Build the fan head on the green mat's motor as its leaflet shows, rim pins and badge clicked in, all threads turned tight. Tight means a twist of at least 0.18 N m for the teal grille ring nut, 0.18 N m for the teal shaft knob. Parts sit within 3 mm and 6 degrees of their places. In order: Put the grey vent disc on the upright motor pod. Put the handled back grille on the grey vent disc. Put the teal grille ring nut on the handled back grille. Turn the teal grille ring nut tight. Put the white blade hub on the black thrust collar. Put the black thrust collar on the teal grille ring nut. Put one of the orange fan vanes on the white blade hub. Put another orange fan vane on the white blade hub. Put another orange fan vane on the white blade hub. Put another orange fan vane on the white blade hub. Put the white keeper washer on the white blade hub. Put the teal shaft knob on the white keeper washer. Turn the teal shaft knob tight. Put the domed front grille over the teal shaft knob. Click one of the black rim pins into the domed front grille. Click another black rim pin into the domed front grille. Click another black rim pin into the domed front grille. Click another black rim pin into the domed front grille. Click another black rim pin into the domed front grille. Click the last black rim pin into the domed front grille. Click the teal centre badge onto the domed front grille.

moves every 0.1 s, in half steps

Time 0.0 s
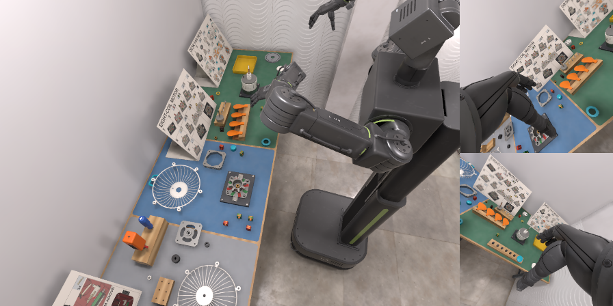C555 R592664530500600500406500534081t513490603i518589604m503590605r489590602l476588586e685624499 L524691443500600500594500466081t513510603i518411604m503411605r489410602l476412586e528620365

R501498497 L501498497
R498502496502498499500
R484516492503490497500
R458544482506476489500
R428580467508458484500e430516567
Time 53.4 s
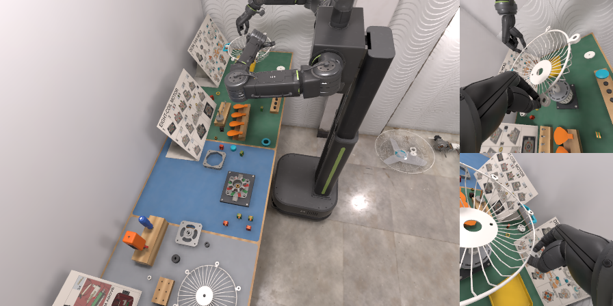C555 R504702593499600500404499473002t514529604i514548605m506538553r492536547l482535543e599668605 L515704535500600501530501405000t508461604i515459605m505462553r491464547l482465543e498663440

B500486500
B500491500
hold
hold
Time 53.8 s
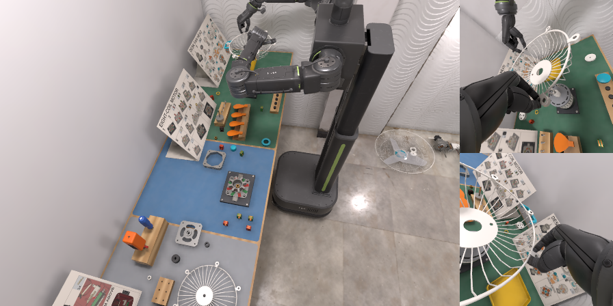C555 R505702598499600500404499473002t514529604i514548605m506538553r492536547l482535543e600668610 L516704539500600501530501405000t508461604i515459605m505462553r491464547l482465543e499663444

R501498496 L501500496
R498510494 L501510496
R496524495 L498524494
R493540490500498500500 L495540491500498500500
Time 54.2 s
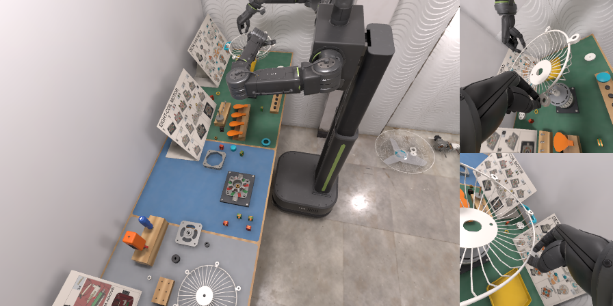C555 R504703597499600500404499473002t514529604i514548605m506538553r492536547l482535543e600669609 L516706539500600501530501405000t508461604i515459605m505462553r491464547l482465543e500664444

R490550486 L492550486
R487556483 L491556484
R487554483500498500500 L491554484500498500500
R490544486 L494544487
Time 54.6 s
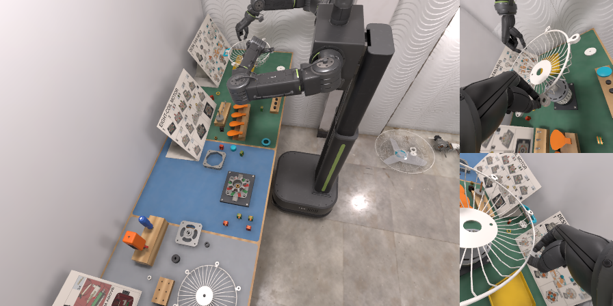C555 R502713595499600500404499472002t514529604i514548605m506538553r492536547l482535543e598674608 L514715537500600501531501405000t508461604i515459605m505462553r491464547l482465543e500669441

R495532489 L497532490
R498518492 L498518494
hold
L501500496
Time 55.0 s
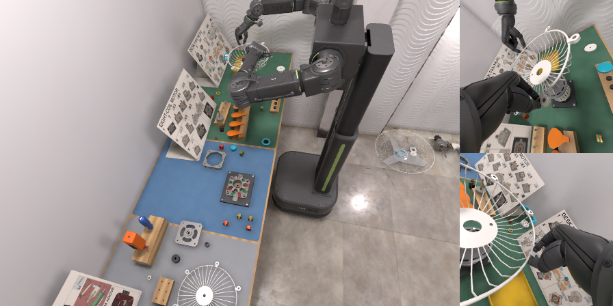C555 R501717594499600499404499472002t514529604i514548605m506538553r492536547l482535543e597676607 L513719536500600500532500405000t508462604i515459605m505462553r491464547l482465543e501672440

hold
hold
hold
R503500497501498504500 L501500498501500502500
R503500497500498506500 L503504497500500506500
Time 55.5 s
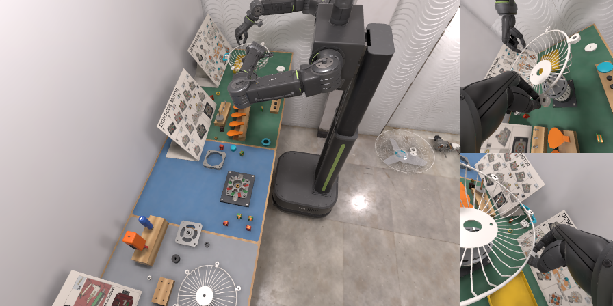C555 R501717594499600500404499471002t514529604i514548605m506538553r492536547l482535543e597676607 L513719536499600501532501405000t508462604i515459605m505462553r491464547l482465543e501672440

R503502495500498508500 L503506497498498509500
R503504495498500509500 L505508494499498511500
R503506495498500509500 L503508495499500511500
R503508495498500509500 L503510495500500508500
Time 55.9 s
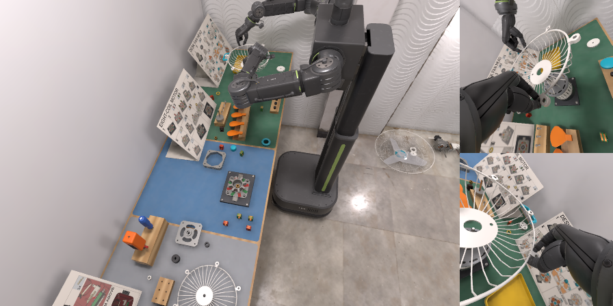C555 R501718593493600499405493471002t514529604i514548605m506538553r492536547l482535543e599676607 L513721535494600500532502405000t508462604i515459605m505462553r491464547l482465543e501673441

R503518495 L503518497500500506500
R501528498501500504500 L503530497e504510505
R501540498 L501540498
R501544498 L501546498
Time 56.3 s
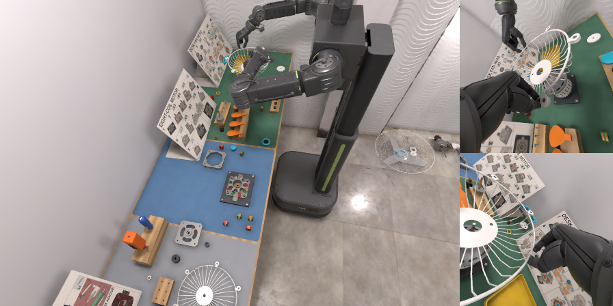C555 R500724593492600499405491471002t514529604i514548605m506538553r492536547l482535543e600677607 L513726535492600500533502405000t508461604i515459605m505462553r491464547l482465543e502674441

R501548498 L503548497
R503546497 L503548497
R503540497 L503540497
R501532498 L501532498
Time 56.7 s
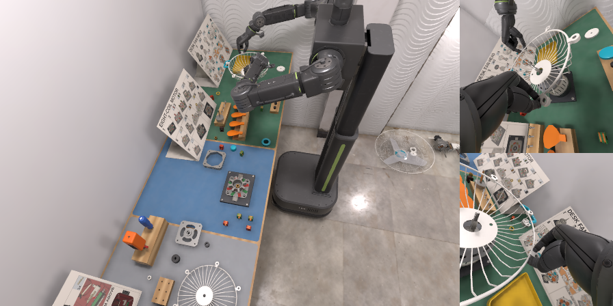C555 R500732593491600499405491471002t514529604i514548605m506538553r492536547l482535543e600680606 L513734535492600500533502405000t508461604i515459605m505462553r491464547l482465543e503679441

L501518498
R501508498
hold
R503498497
hold
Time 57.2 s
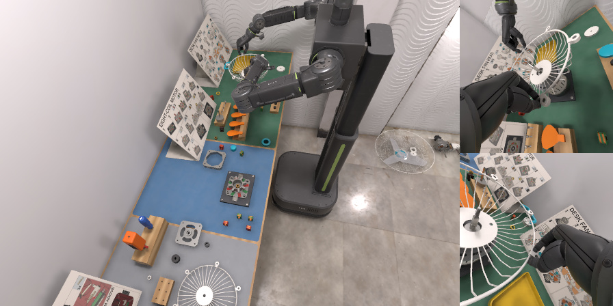C555 R500734593491600499405491471002t514529604i514548605m506538553r492536547l482535543e600682605 L513736535492600500533503405000t508461604i515459605m505462553r491464547l482465543e504681441

hold
R501500498 L501502498
R501502498 L501506498
R501506498501500502500 L501508498
R501508498 L501510498
